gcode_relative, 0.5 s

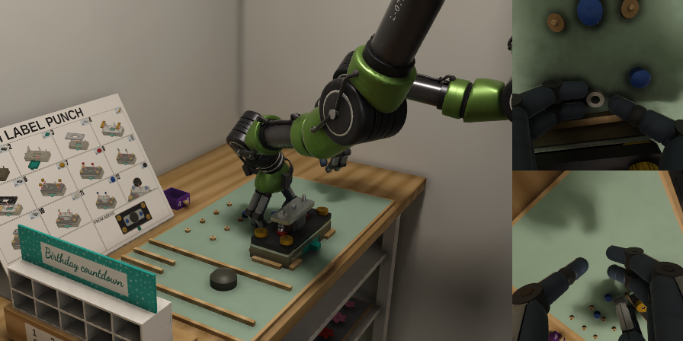R 442 -233 111, 0 0 -100, -86 51 0, 19, tips 0 -19 145, 12 18 146, -12 17 146. L 489 -60 9, 0 0 -100, -26 -96 0, 19, tips 0 18 128, 12 -18 131, -12 -18 130. Base. Camera -110 1019 630, 48 -80 -37, -85 -52 2

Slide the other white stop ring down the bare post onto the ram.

T1 G91 G1 X0.0 Y0.0 Z0.0 A0.0 B0.0 C0.0 S19.6
T2 G91 G1 X0.0 Y0.0 Z0.0 A0.0 B0.0 C0.0 S3.4
T2 M100 (thumb) 0.0 -7.8 0.4
T2 M100 (index) 0.0 9.1 0.0
T2 M100 (middle) 0.0 8.4 0.2
